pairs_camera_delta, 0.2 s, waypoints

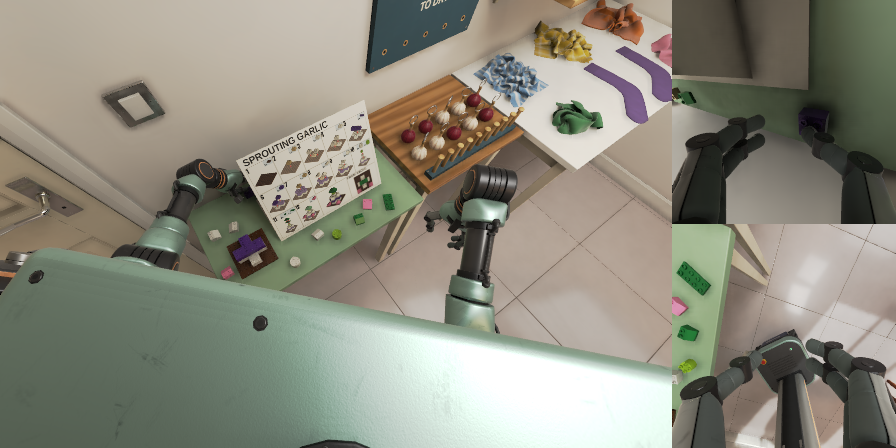R 284 28 704, 0 43 90, 82 52 -24, 47, tips 0 -33 145, 12 32 146, -12 31 146. L -299 -136 922, 31 -3 95, -80 53 28, 39, tips 0 28 145, 12 -29 146, -12 -29 146. Base. Camera 1561, 0 -43 -90

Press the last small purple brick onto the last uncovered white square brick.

R: position x=+0 y=+0 z=+0 grip=+1 thumb thumb_x=+0 thumb_y=-1 thumb_z=+0 index index_x=+0 index_y=+0 index_z=+0 middle middle_x=+0 middle_y=+1 middle_z=+0 | L: position x=-19 y=+19 z=-7 rotation rx=-0.2 ry=+0.1 rz=+0.0 grip=+6 thumb thumb_x=+0 thumb_y=+7 thumb_z=+1 index index_x=+0 index_y=+0 index_z=+0 middle middle_x=+0 middle_y=-1 middle_z=+0 | base forward=+0 left=+0 turn_left=+0.0
